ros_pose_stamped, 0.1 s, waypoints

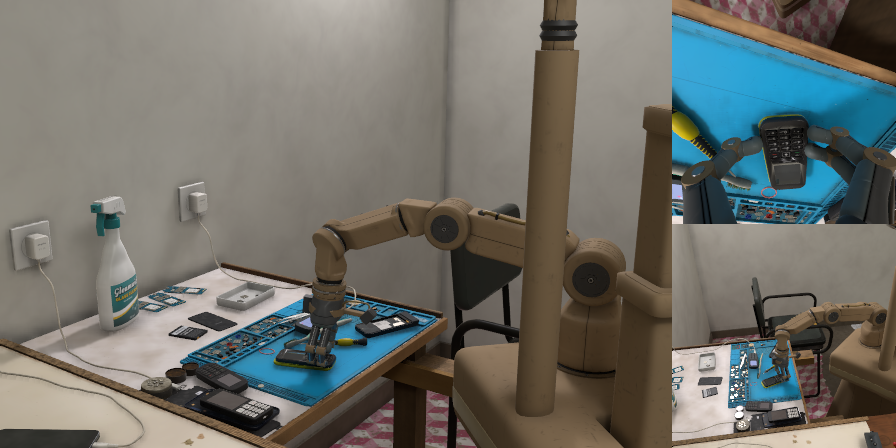R 308 381 15, 3 9 -100, -90 44 1, 39, tips 0 -27 108, 10 27 109, -10 25 109. Camera -961 580 614, 95 -17 -26, -18 -98 -1
pose: {position: {x: 0.3081, y: 0.3806, z: 0.0151}, orientation: {x: -0.527, y: 0.849, z: 0.030, w: 0.036}}
gripper: {position: 0.0386}
thumb: {thumb_x: 0.0000, thumb_y: -0.0267, thumb_z: 0.1082}
index: {index_x: 0.0097, index_y: 0.0271, index_z: 0.1093}
middle: {middle_x: -0.0097, middle_y: 0.0255, middle_z: 0.1092}

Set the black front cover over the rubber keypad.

pose: {position: {x: 0.3080, y: 0.3803, z: 0.0158}, orientation: {x: -0.527, y: 0.849, z: 0.030, w: 0.036}}
gripper: {position: 0.0467}
thumb: {thumb_x: 0.0000, thumb_y: -0.0316, thumb_z: 0.1081}
index: {index_x: 0.0097, index_y: 0.0316, index_z: 0.1103}
middle: {middle_x: -0.0097, middle_y: 0.0299, middle_z: 0.1092}
